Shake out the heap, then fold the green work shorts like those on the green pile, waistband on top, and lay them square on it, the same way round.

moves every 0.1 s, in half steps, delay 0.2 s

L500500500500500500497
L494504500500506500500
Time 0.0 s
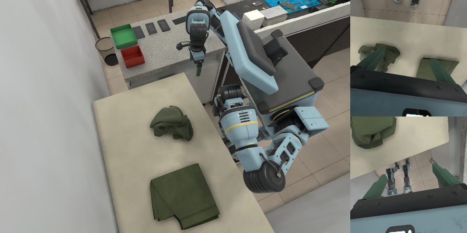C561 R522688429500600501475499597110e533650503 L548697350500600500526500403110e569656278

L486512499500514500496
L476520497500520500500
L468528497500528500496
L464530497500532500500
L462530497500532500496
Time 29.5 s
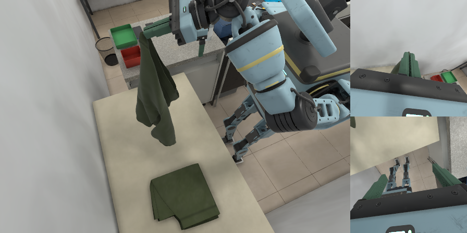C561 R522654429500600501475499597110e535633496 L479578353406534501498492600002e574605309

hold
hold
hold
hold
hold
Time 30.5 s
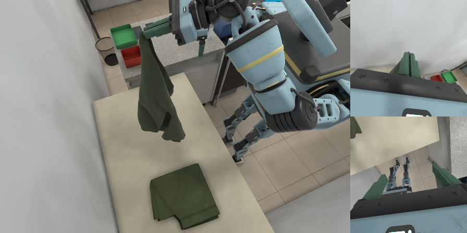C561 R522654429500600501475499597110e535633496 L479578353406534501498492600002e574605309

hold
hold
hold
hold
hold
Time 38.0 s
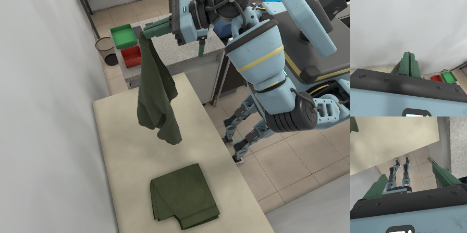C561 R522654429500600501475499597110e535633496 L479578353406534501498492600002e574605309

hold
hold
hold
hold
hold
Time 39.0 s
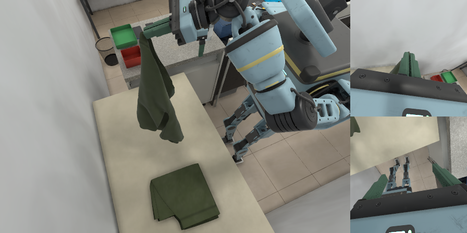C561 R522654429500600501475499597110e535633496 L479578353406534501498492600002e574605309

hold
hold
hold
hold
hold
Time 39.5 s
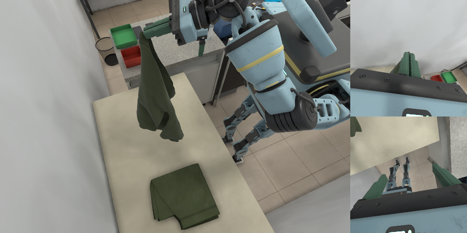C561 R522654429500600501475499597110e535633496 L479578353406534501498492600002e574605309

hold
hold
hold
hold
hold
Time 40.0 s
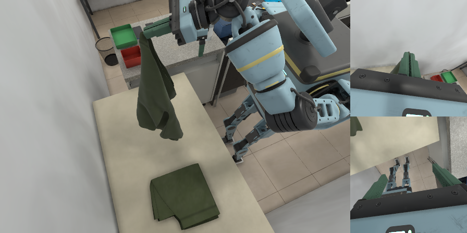C561 R522654429500600501475499597110e535633496 L479578353406534501498492600002e574605309

hold
hold
hold
hold
hold
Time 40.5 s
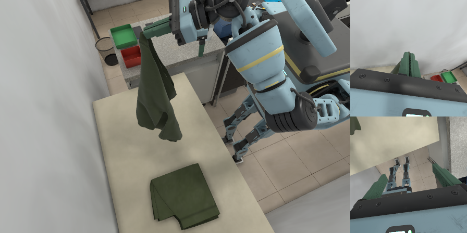C561 R522654429500600501475499597110e535633496 L479578353406534501498492600002e574605309

hold
hold
hold
hold
hold
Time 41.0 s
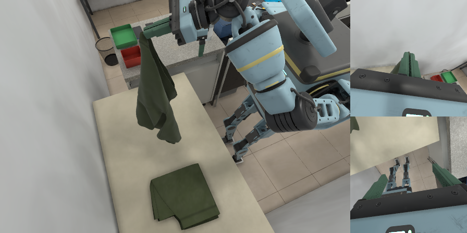C561 R522654429500600501475499597110e535633496 L479578353406534501498492600002e574605309

hold
hold
hold
hold
hold
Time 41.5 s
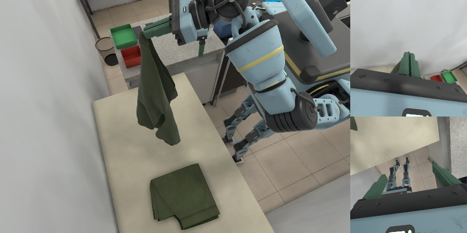C561 R522654429500600501475499597110e535633496 L479578353406534501498492600002e574605309

hold
hold
hold
hold
hold
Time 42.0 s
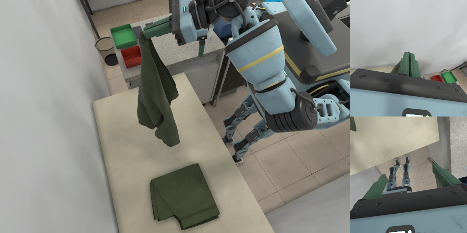C561 R522654429500600501475499597110e535633496 L479578353406534501498492600002e574605309

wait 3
R498500490494498506497e504494506
R495502480488494512492e509486514
R493504474485490519500e513482518
R489506468483488523496e513488518
R489504464481488523500e509496514
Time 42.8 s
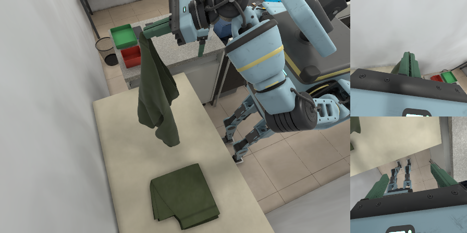C561 R522654428497600498474501596102e536631498 L479578353406534501498492600002e574605309

R491506462481488523495
R488508460481488523500
R488504460479488525495
R490504460479486525500
R490506460481486523495
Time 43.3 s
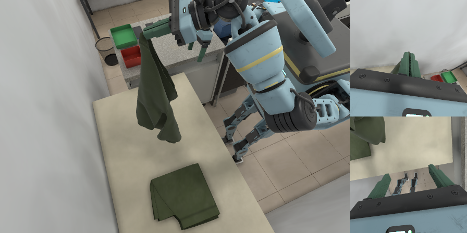C561 R519656418478596480462510592093e538631501 L479578353406535501498492600002e573605309

R488506460481488523500
R488506458481488523497
R488504458483490525500
R488504458485490527497
R490506456485490529500
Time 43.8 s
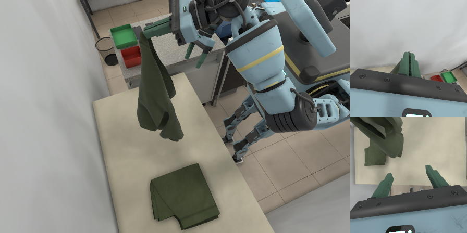C561 R516658406460581458446517583080e538637502 L479578353406534501498492600002e573605309

R488504456485492529496
R488504454485492529500
R488506454487492529497
R488506454487492529500
R490504452487490529497
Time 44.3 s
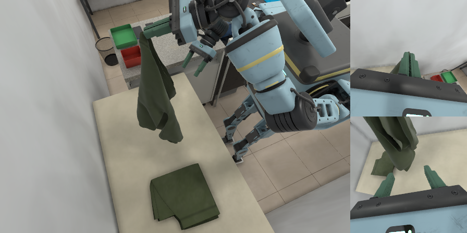C561 R512659393445562443435512575073e536643499 L479578353406534501498492600002e573605309

R492504458487492527500
R493504462489494522500
R495504472493494518500
R495502478494496512500
R498502490496498506500
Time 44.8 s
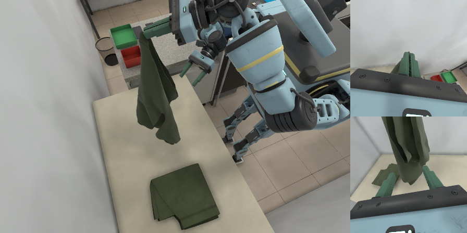C561 R510660382438541434428503570067e533652493 L479578353406534501498492600002e573605309

R500500498
hold
hold
hold
hold
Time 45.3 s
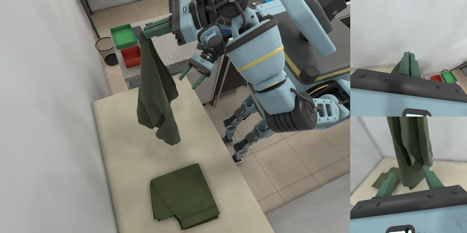C561 R509661378436534431426500568067e532654492 L479578353406534501498492600002e573605309

hold
hold
hold
hold
hold
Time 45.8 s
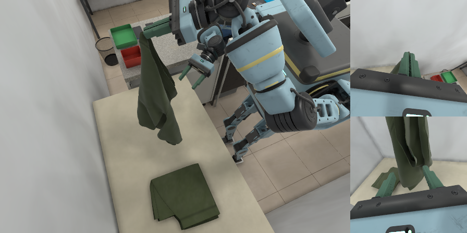C561 R509661378436534431426500568067e532654492 L479578353406534501498492600002e573605309

hold
hold
hold
hold
hold
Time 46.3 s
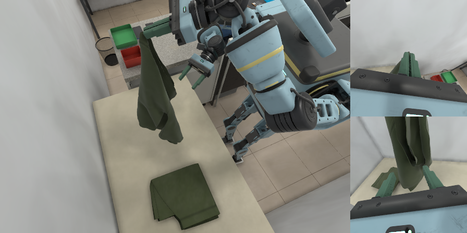C561 R509661379436534431426500568067e532654492 L479578353406534501498492600002e573605309

hold
hold
hold
hold
hold
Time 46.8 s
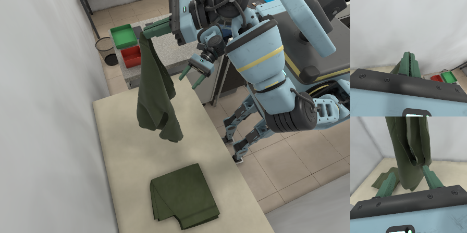C561 R509661379436534431426500568067e532654492 L479578353406534501498492600002e573605309

hold
hold
hold
hold
hold
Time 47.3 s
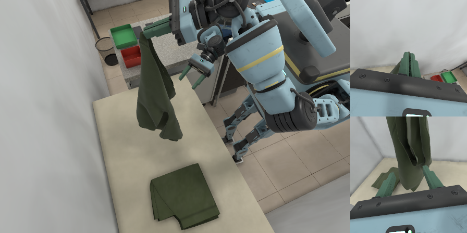C561 R509661379436534431426500568067e532654492 L479578353406534501498492600002e574605309

hold
R492504492498502502500
R483508485498502502497e495502486
R477510479498502502500
R473510477498504502500
R471514475498504502500
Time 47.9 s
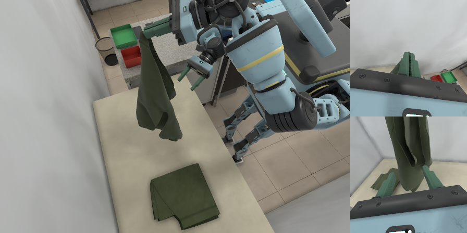C561 R507662377436533431427500568064e532655490 L479578353406534501498492600002e574605309

R471512473496504504500
R471512473496504502500
R473512475498504502497
R475510477498504502500
R477510481498502502500
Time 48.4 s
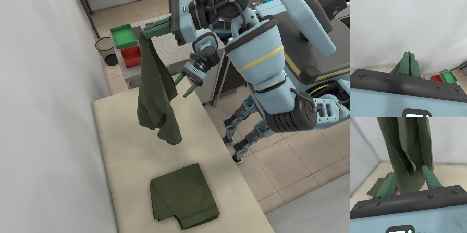C561 R499665370432530433429500571064e530658483 L479578353406534501498492600002e574605309

R483506485498502502500e503540482
R488506490e509564480
R492504496e508546488
hold
hold
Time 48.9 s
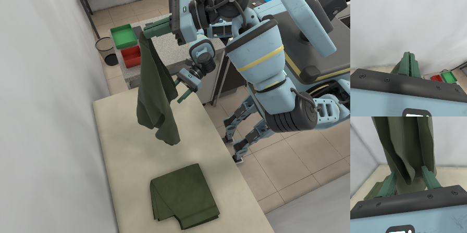C561 R494667365430528434431500572061e530667477 L479578353406534501498492600002e574605309

hold
hold
hold
hold
hold
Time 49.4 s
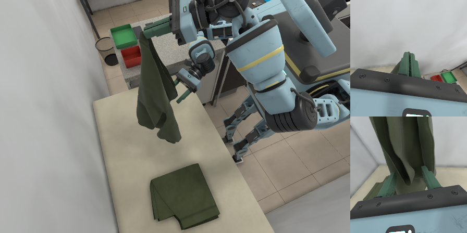C561 R493667365430527434431500573061e530669476 L479578353406534501498492600002e574605309

hold
hold
hold
hold
hold
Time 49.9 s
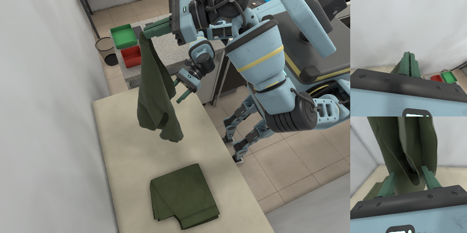C561 R493667365430527434431500573061e530669476 L479578353406534501498492600002e574605309

hold
hold
hold
hold
hold
hold
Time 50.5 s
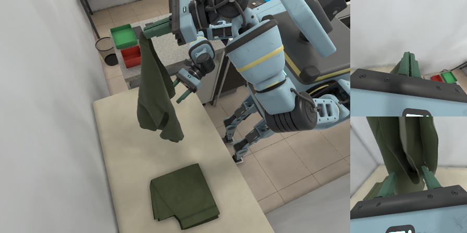C561 R493667365430527434431500573061e530669476 L479578353406534501498492600002e574605309

hold
hold
hold
hold
hold
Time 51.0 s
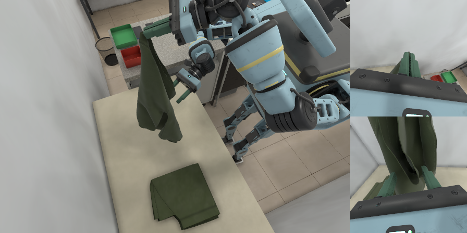C561 R493667365430527434431500573061e530669476 L479578353406534501498492600002e574605309

hold
hold
hold
hold
hold
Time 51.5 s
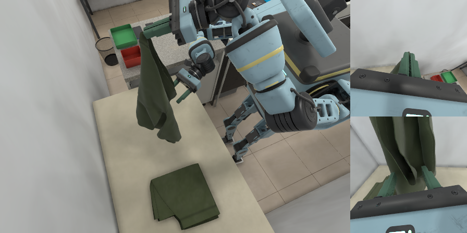C561 R493667365430527434431500573061e530669476 L479578353406534501498492600002e574605309

hold
hold
hold
hold
hold
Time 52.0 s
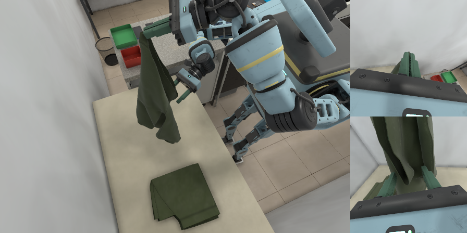C561 R493667365430527434431500573061e530669476 L479578353406534501498492600002e574605309

hold
hold
hold
hold
hold
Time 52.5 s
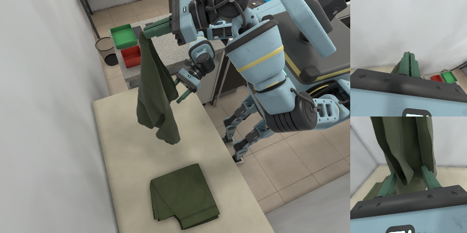C561 R493667365430527434431500573061e530669476 L479578353406534501498492600002e574605309

hold
hold
hold
hold
hold
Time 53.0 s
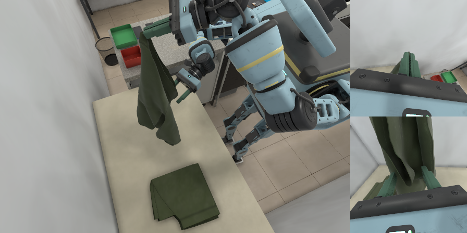C561 R493667365430527434431500573061e530669476 L479578353406534501498492600002e574605309

hold
hold
hold
hold
R502500500500500500487
R500500502
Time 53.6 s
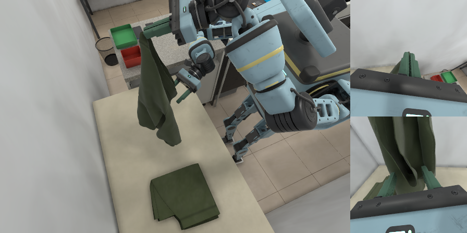C561 R493667365430527434431500573061e530669476 L479578353406534501498492600002e574605309

hold
hold
R500500500500500500488
R500502500
R500502500500500500488
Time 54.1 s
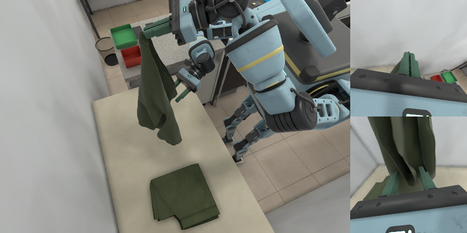C561 R493667365430527434431500573041e530669476 L479578353406534501498492600002e574605309

hold
R500502500e502510498
Re504512498
hold
hold
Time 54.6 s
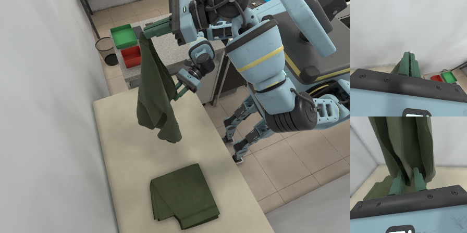C561 R493668365430527434431500573024e530670476 L479578353406534501498492600002e574605309

R502502500500500500488
hold
R500500500
hold
hold
